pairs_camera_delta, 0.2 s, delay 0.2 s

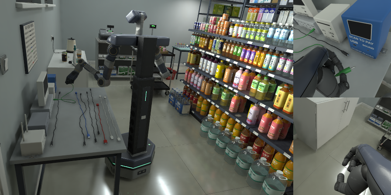R -97 -345 2440, -39 91 17, -53 -37 77, 10, tips 17 29 106, 17 65 108, 6 43 74, -10 40 66, -21 39 60. L -732 -125 1971, -39 81 44, 26 -36 89, 1, tips 19 -35 106, 19 -56 108, 6 -45 63, -10 -43 56, -22 -42 51. Base. Camera 752, 10 -92 -37

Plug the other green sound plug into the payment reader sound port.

R: position x=+0 y=+0 z=+0 rotation rx=+0.0 ry=+0.0 rz=-0.1 grip=+1 thumb thumb_x=+1 thumb_y=-1 thumb_z=+1 index index_x=+0 index_y=+0 index_z=+0 middle middle_x=+0 middle_y=+0 middle_z=+0 ring ring_x=+0 ring_y=+0 ring_z=-1 little little_x=+0 little_y=+0 little_z=+0 | L: position x=-3 y=+9 z=+0 rotation rx=+1.5 ry=-15.0 rz=-7.1 grip=-1 thumb thumb_x=+1 thumb_y=-8 thumb_z=-4 index index_x=+2 index_y=+8 index_z=-4 middle middle_x=+0 middle_y=+1 middle_z=+0 ring ring_x=+0 ring_y=+0 ring_z=+0 little little_x=+1 little_y=+0 little_z=+0 | base forward=+0 left=+0 turn_left=+0.0
